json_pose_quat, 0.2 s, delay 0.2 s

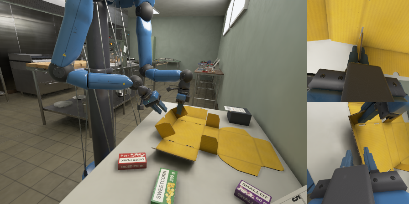R 324 -7 88, 54 45 -71, 83 -12 55, 30. L 398 103 54, -7 0 -100, -1 -100 0, 6. Base. Camera 577 -750 400, -37 87 -32, 91 40 5
{"right": {"position": [0.324, -0.007, 0.088], "rotation": [0.036, 0.646, 0.661, 0.379], "gripper": 0.030}, "left": {"position": [0.398, 0.103, 0.054], "rotation": [0.001, 0.999, -0.004, -0.037], "gripper": 0.006}, "base": [0.000, 0.000, 0.000]}

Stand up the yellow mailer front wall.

{"right": {"position": [0.352, 0.007, 0.050], "rotation": [0.047, 0.586, 0.703, 0.401], "gripper": 0.022}, "left": {"position": [0.397, 0.103, 0.052], "rotation": [0.000, 0.999, -0.005, -0.042], "gripper": 0.000}}
